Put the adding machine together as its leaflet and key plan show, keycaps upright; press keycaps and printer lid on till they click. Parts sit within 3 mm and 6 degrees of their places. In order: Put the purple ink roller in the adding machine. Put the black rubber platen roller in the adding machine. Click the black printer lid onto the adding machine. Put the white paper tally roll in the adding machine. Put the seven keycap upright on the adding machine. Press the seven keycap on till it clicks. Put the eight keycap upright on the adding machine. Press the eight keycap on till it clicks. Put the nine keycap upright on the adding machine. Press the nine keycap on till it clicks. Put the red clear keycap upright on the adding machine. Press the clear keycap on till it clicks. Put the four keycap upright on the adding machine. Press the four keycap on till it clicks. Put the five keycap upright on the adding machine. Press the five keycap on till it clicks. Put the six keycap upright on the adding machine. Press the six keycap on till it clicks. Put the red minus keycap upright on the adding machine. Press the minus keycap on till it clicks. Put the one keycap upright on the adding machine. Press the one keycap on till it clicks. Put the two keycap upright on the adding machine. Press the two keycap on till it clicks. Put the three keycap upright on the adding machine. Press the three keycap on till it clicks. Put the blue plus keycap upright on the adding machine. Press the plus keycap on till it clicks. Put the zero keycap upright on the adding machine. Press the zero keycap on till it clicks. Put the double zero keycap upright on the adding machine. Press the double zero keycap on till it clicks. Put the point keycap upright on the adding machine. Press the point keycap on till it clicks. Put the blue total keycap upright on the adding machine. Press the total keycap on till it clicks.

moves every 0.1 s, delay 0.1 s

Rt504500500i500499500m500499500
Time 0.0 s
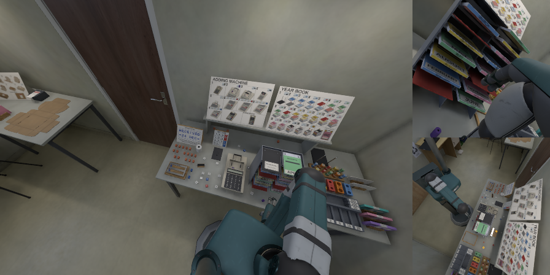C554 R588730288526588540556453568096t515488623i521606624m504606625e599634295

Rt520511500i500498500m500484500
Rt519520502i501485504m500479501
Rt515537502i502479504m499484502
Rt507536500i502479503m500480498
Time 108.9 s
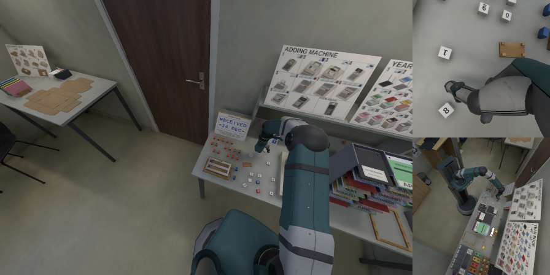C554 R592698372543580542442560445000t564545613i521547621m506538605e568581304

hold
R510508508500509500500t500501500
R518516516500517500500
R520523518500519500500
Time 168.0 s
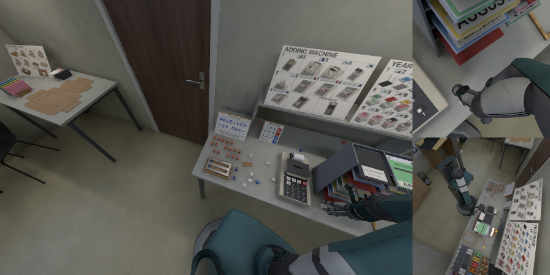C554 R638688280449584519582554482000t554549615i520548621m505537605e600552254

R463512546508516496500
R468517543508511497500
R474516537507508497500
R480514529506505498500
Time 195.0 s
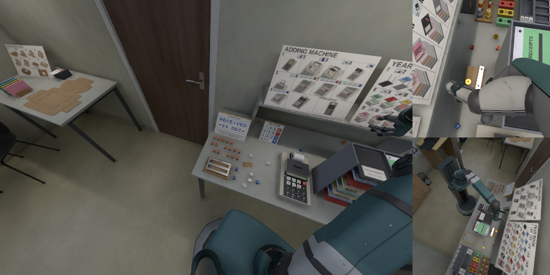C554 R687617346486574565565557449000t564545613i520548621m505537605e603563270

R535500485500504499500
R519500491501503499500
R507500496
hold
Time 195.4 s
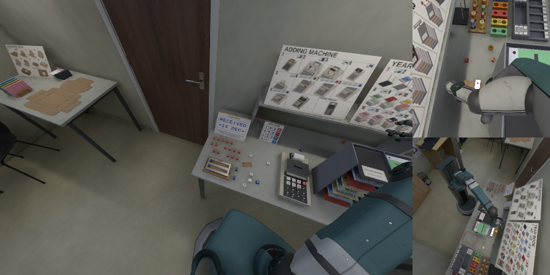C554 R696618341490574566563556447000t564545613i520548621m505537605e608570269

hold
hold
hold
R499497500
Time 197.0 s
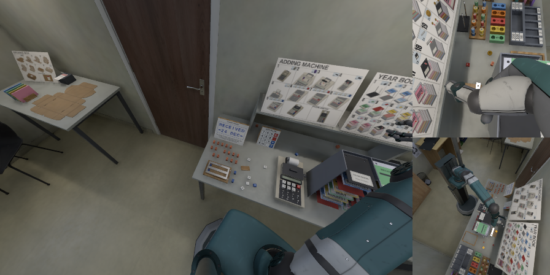C554 R697617341490574566563556447000t564545613i520548621m505537605e608569269

B500500499
B500500494
B500500485
B499500475
R501500499 B499500466
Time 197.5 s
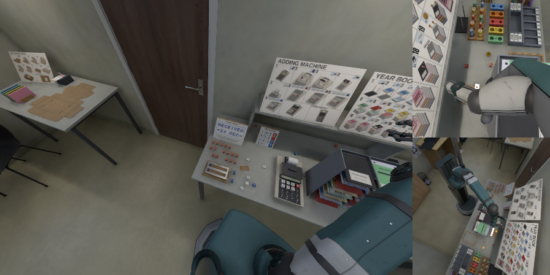C554 R697617341490574566563556447000t564545613i520548621m505537605e609569268

B499500459
R501500499 B499500451
B499500444
B499500436
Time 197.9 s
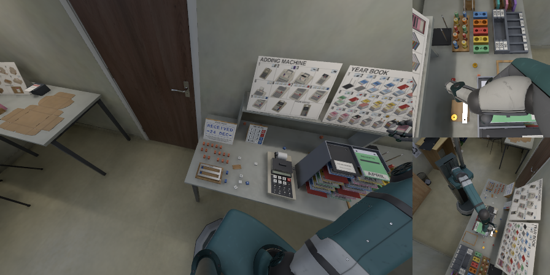C554 R697617341490574566563556447000t564545613i520548621m505537605e609569267

R500499499 B498500430
B498500425
R500499499500500500500 B498500421
R501500499 B499500418
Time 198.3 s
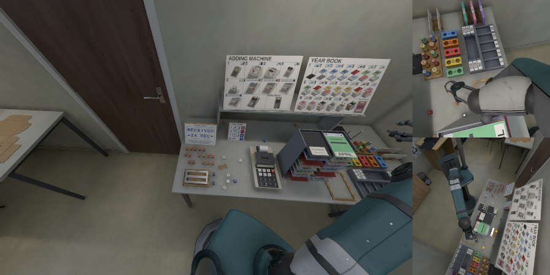C554 R697617341490574566563556447000t564545613i520548621m505537605e610569267

B498500415
B498500414
B498500413
B498500414
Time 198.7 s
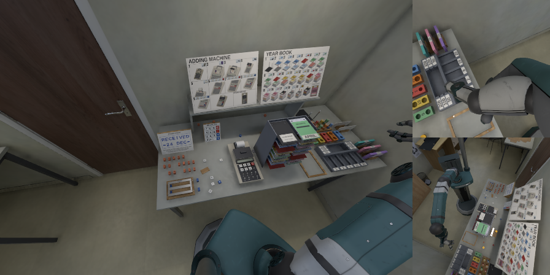C554 R697617341490574566563556447000t564545613i520548621m505537605e610570267

B498500414
B498500417
B498500420
B498500425
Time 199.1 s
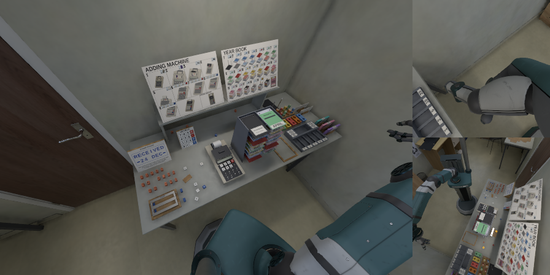C554 R697617341490574566563556447000t564545613i520548621m505537605e610570267

B499500430
B499500436
R500500500 B499500443
R499500500 B499500450
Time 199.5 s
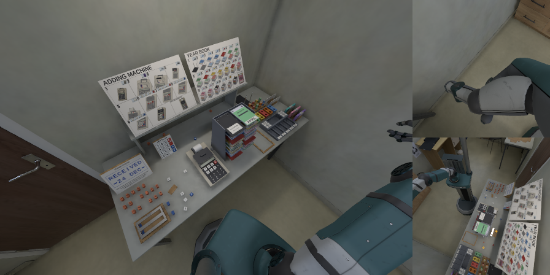C554 R697617341490574566563556447000t564545613i520548621m505537605e608569269

B499500457
R499500501 B499500466
B499500475
B499500484
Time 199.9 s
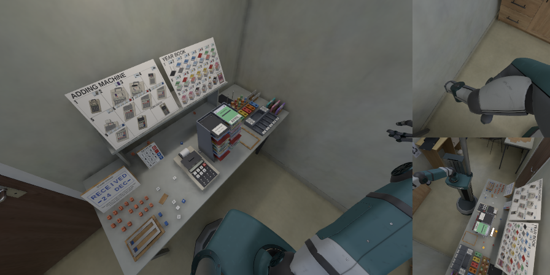C554 R697618341490574566563556447000t564545613i520548621m505537605e608569269

R499499501
B504500502
B512500509
B522500517
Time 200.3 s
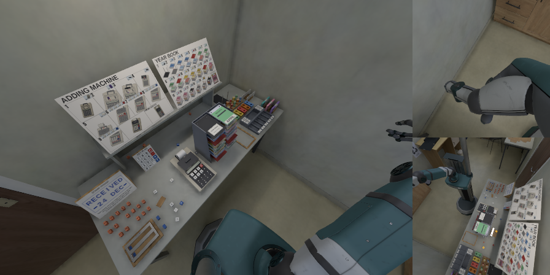C554 R697617341490574566563556447000t564545613i520548621m505537605e608569270

B531501525
R501501502 B539501532
R499501502 B547502537
B555502542
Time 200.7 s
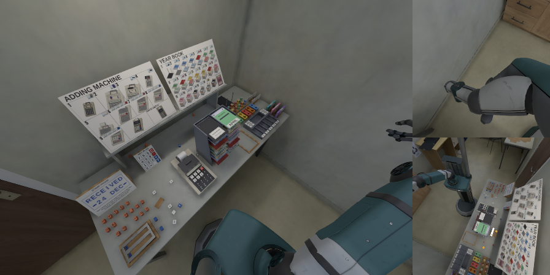C554 R697617341490574566563556447000t564545613i520548621m505537605e609569273

R500501502 B561503547
B565503550
B569504554
B572504555
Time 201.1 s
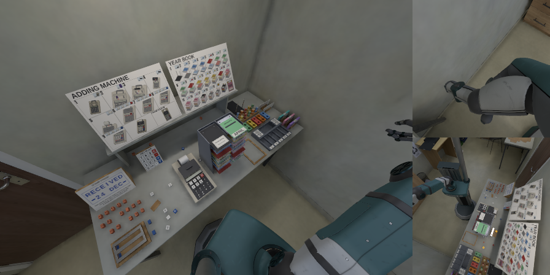C554 R696617342490574566563556447000t564545613i520548621m505537605e608569270

B574504556
B574504554
B573504555
B569504553
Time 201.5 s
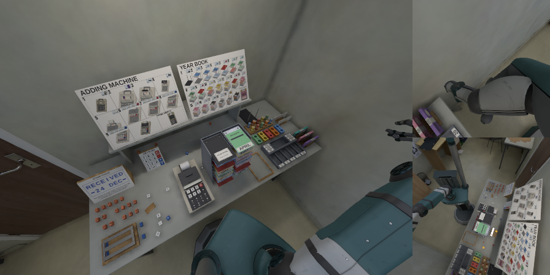C554 R696618342490574566563556447000t564545613i520548621m505537605e609569274

B566503550
B561503546
B556502542
B548502537
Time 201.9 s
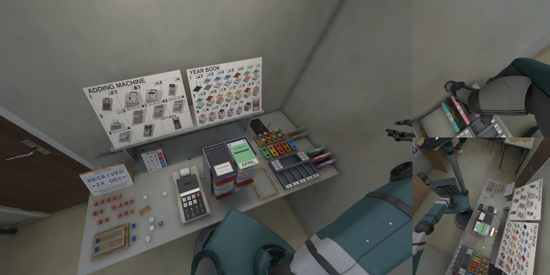C554 R696617341490574566563556447000t564545613i520548621m505537605e608569269

B541502530
B532501525
R500499498 B523501516
R501499497 B513501509
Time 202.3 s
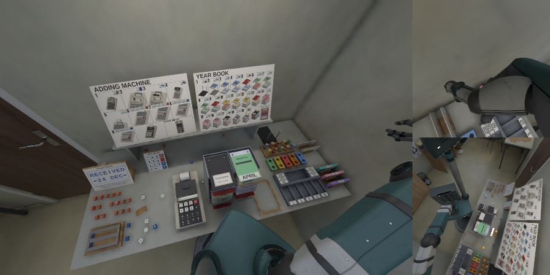C554 R696618341490574566563556447000t564545613i520548621m505537605e608569269

hold
hold
hold
hold
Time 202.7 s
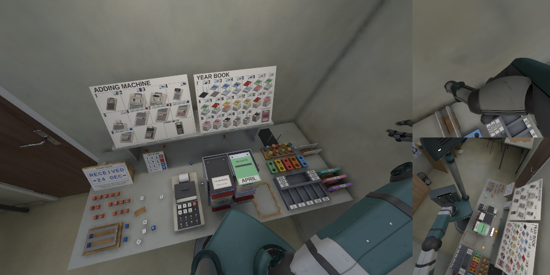C554 R697617341490574566563556447000t564545613i520548621m505537605e608569269

hold
hold
hold
hold
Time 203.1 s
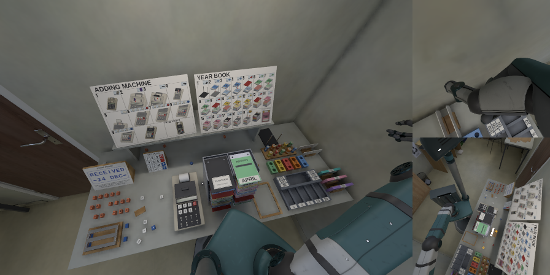C554 R697617341490574566563556447000t564545613i520548621m505537605e608569269

hold
R490508501500499500500
R478517502499497500500
R465526502499495500500
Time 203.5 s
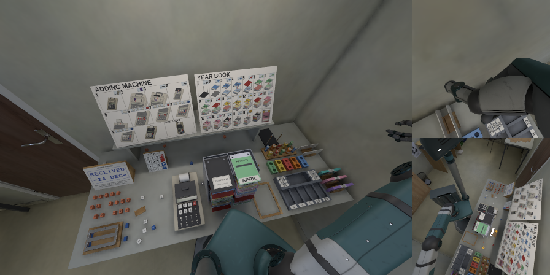C554 R695619341489574566563556447000t564545613i520548621m505537605e607568269

R458532503498493501500
R455537503498493501500
R455537503498493501500
R453538504498492501500
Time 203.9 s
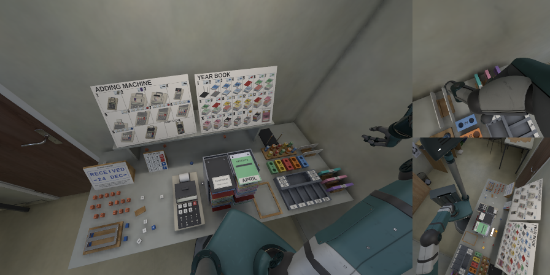C554 R677633343483575563568556452000t564545613i520548621m505537605e596556267

R453537504497492502500
R454538503496493503500
R455538504496493503500
R455538504496492503500
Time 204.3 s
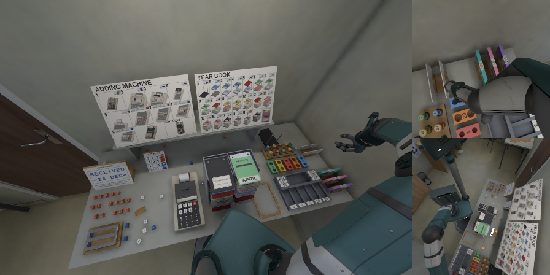C554 R658649344474577558571556458000t564545613i520548621m505537605e591553269

R454538504496492503500
R454538503496492503500
R455538503496492503500
R455537504496491503500
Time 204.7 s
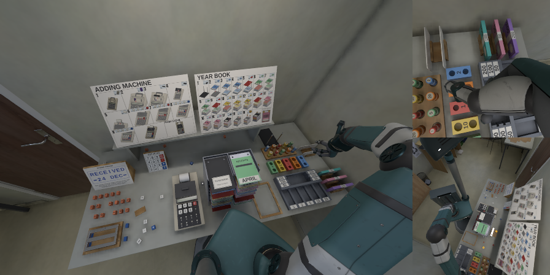C554 R638665346464579550573557463000t564545613i520548621m505537605e588555274

R455538504496491503500
R454538504496491503500
R454537505496490503500
R454536506496489502500
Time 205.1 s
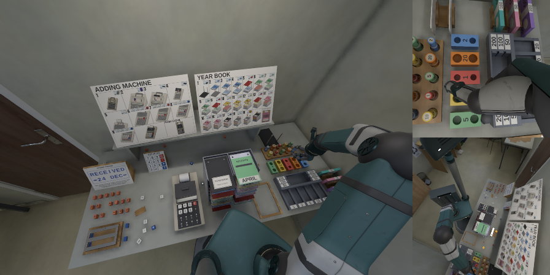C554 R622679347456580542575558469000t564545613i520548621m505537605e585558280

R454537506496489502500
R454536507495489502500
R454534509495489502500
R453531514496487502500
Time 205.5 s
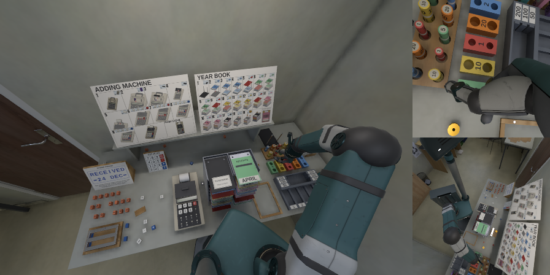C554 R600696350447580527578559478000t564545613i520548621m505537605e580568292

R452528517496486501500
R454525519496486501500
R457522518497487501500
R464518515497489501500
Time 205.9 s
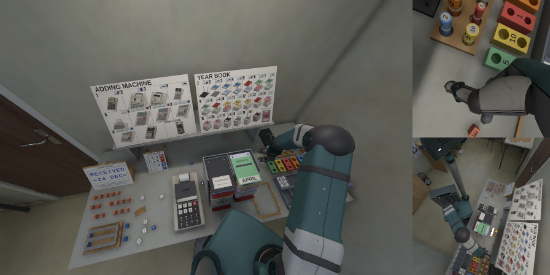C554 R581707356441580511580560490000t564545613i520548621m505537605e571577301

R472514512498492501500
R481510509499494500500
R488506506500496500500
R494503503500498500500
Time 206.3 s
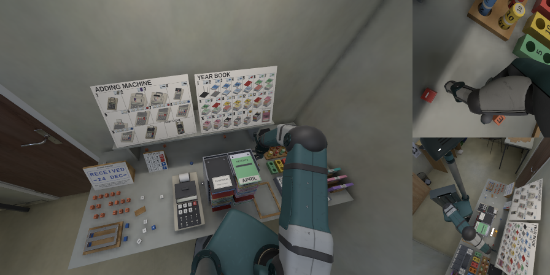C554 R570713361440580502580560497000t564545613i520548621m505537605e567583305

hold
hold
hold
R493508509501499500500
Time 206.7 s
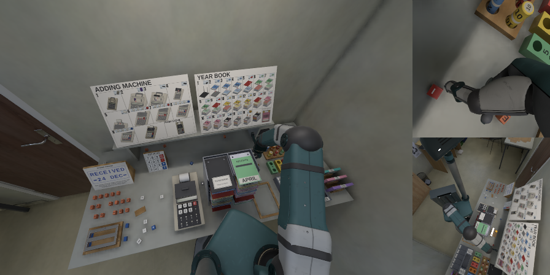C554 R569713361440580502580560498000t564545613i520548621m505537605e566583305

R487517519501498500500
R486523522500497500500
R490524519499497500500
R494520511
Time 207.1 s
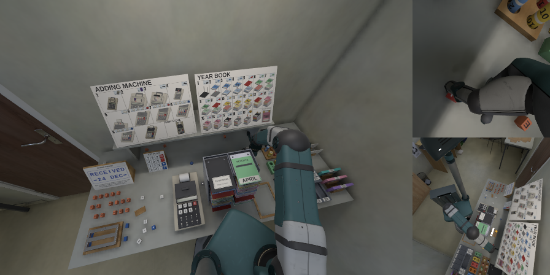C554 R564722369440580499580560501000t564545613i520548621m505537605e563594309

R498515504
R500509501
hold
hold
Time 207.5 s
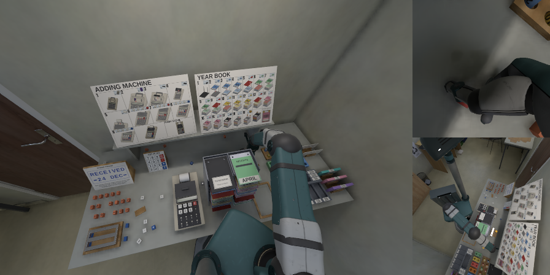C554 R564726370440580499580560501000t564545613i520547621m505537605e563599311

hold
Rt496504500
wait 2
Rt497502500
Rt497501501
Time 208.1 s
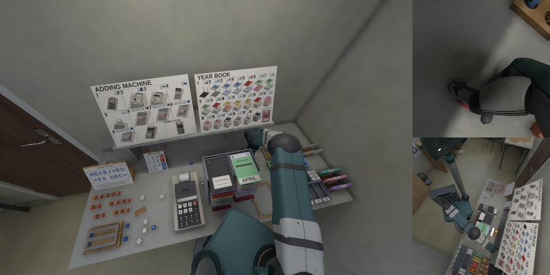C554 R564726370440580499580560501000t560548613i520547621m505537605e563599311

hold
Rt497500501
hold
Rt497500501
hold
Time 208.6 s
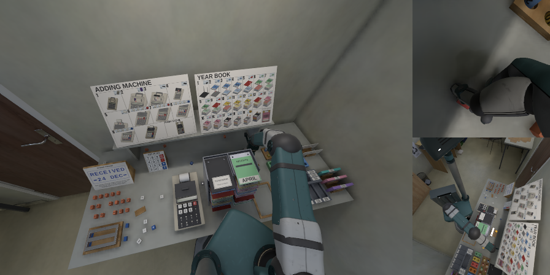C554 R564726370440580499580560501000t555549615i520547621m505537605e563599311

Rt497500501
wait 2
Rt498501501i500499500
R501498499
R503490495
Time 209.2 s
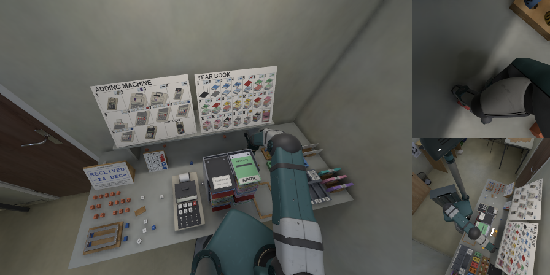C554 R564726370440580499580560501000t554549616i520547621m505537605e563598311

R506481489500501500500t499500500
R512473478500503500500t499499500i500501500
R518470467500504500500
R523469459499505500500
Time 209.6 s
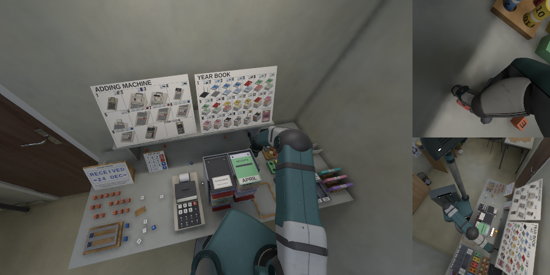C554 R568716362440580502580560499000t554548616i520548621m505537605e566585306

R525470455499507500500
R526472453499509500500
R527475451499510500500
R528478450499510500500
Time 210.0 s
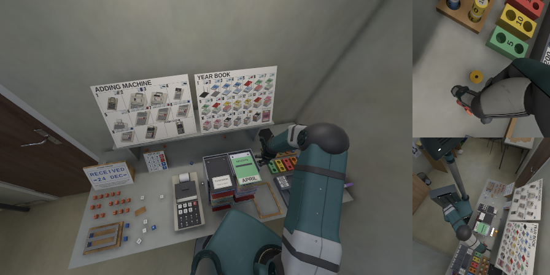C554 R579704343441580509579560489000t554548616i520548621m505537605e572569296

R528480449499511500500
R528481449499513500500
R528483449499514500500
R528483449499515500500
